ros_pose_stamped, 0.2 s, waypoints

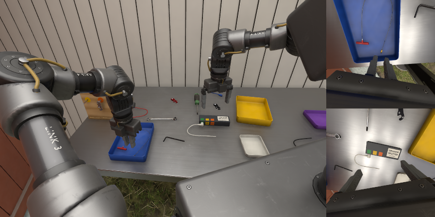R 608 -179 142, 0 0 -100, 0 -100 0, 110. L 539 237 85, 1 0 -100, -67 -74 -1, 19. Camera 4 214 584, 81 -19 -55, -27 -96 -7
right_pose: {position: {x: 0.6075, y: -0.1793, z: 0.1418}, orientation: {x: 1.000, y: 0.000, z: 0.000, w: 0.000}}
right_gripper: {position: 0.1100}
left_pose: {position: {x: 0.5387, y: 0.2369, z: 0.0852}, orientation: {x: -0.934, y: 0.358, z: -0.007, w: 0.001}}
left_gripper: {position: 0.0189}

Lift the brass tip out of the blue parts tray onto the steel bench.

right_pose: {position: {x: 0.6073, y: -0.1797, z: 0.1418}, orientation: {x: 1.000, y: 0.000, z: 0.000, w: 0.000}}
left_pose: {position: {x: 0.5389, y: 0.2336, z: 0.0799}, orientation: {x: -0.931, y: 0.365, z: -0.007, w: 0.000}}
